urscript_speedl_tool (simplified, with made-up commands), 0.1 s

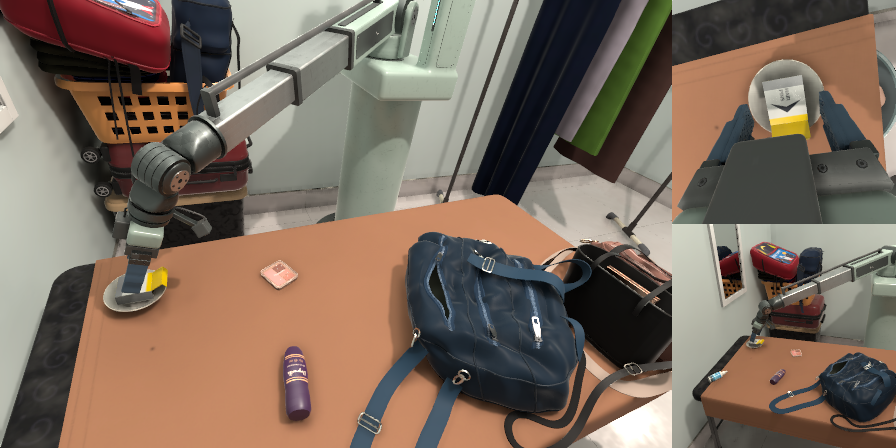R -328 471 450, -36 92 -13, -35 0 94, 78. Camera 548, 6 59 81, 99 -10 0

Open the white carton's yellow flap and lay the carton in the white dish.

speedl(in_tool([-0.047, 0.013, -0.127, 0.05, 0.43, 0.02]), a=5)
rq_move(1)
